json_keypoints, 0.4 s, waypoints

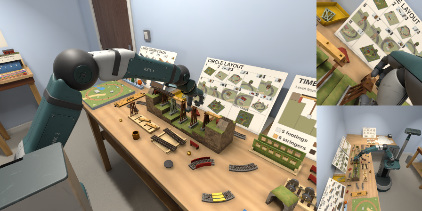R 146 -645 121, -1 -1 -100, 13 -99 0, 28, tips 16 17 106, 16 76 108, 6 44 73. Base. Camera -361 -154 562, 74 -43 -51, -53 -84 -7
{"arm": {"points": [147.9, -644.5, 241.4, 143.1, -621.7, 121.3, 149.3, -669.0, 121.5], "thumb": [16.0, 17.2, 106.5], "index": [16.2, 76.0, 107.6], "middle": [6.1, 43.9, 73.5]}, "base": [0.0, 0.0, 0.000]}

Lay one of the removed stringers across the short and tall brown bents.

{"arm": {"points": [178.7, -615.5, 264.2, 170.3, -593.2, 144.2, 180.1, -639.9, 144.3], "thumb": [16.1, 17.2, 106.4], "index": [16.3, 76.4, 107.6], "middle": [6.1, 43.9, 74.3]}, "base": [-0.2, 0.0, 0.000]}
